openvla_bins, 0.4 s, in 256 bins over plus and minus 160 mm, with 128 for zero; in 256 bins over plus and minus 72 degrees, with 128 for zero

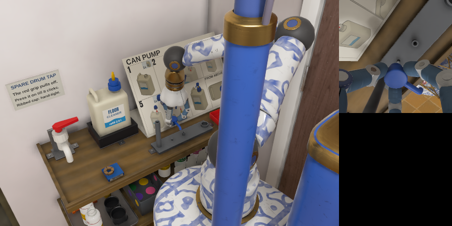R 13 19 1120, -2 71 70, 65 55 -53, 24, tips 0 -19 146, 18 9 147, -18 10 146. Base. Camera 781, -3 -81 -59

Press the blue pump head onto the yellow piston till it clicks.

118 76 105 152 121 136 16 128 130 127 124 127 126 131 127 126 128 128 128
